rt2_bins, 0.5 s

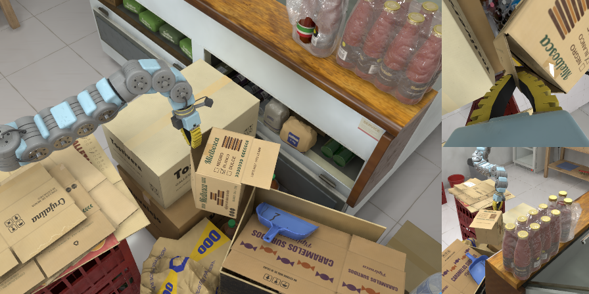R 495 584 871, 29 -2 -96, 95 -6 29, 1. Camera 1146 54 1957, -43 43 -80, 70 72 1

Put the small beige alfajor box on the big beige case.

0 114 146 188 128 128 128 255
